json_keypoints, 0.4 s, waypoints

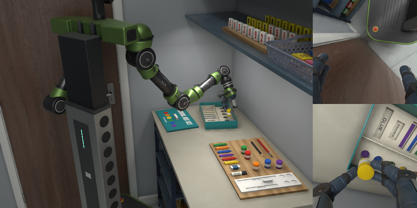R 594 -463 965, 2 -2 -100, 36 93 -1, 21, tips 0 -20 145, 12 19 146, -12 18 146. L 128 221 768, 21 0 -98, -98 0 -21, 126, tips 0 75 145, 12 -74 147, -12 -74 147. Base. Camera -1103 -1330 1857, 69 60 -41, 64 -77 -4
{"right": {"points": [591.4, -460.7, 1084.5, 586.5, -482.1, 964.7, 601.3, -443.8, 964.3], "thumb": [0.0, -19.7, 144.8], "index": [11.5, 18.6, 146.5], "middle": [-11.5, 18.4, 146.2]}, "left": {"points": [103.0, 221.2, 885.4, 56.8, 221.3, 752.7, 199.6, 221.2, 783.4], "thumb": [0.0, 75.2, 145.4], "index": [11.5, -74.1, 146.5], "middle": [-11.5, -74.1, 146.5]}, "base": [0.0, 0.0, 0.000]}

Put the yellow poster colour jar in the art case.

{"right": {"points": [699.8, -376.4, 1073.1, 698.5, -389.9, 953.2, 700.9, -363.9, 953.1], "thumb": [0.0, -9.4, 141.5], "index": [11.5, 9.9, 143.8], "middle": [-11.5, 10.5, 143.4]}, "left": {"points": [102.8, 221.5, 885.2, 56.7, 221.6, 752.5, 199.5, 221.5, 783.3]}, "base": [0.0, -0.1, 0.000]}
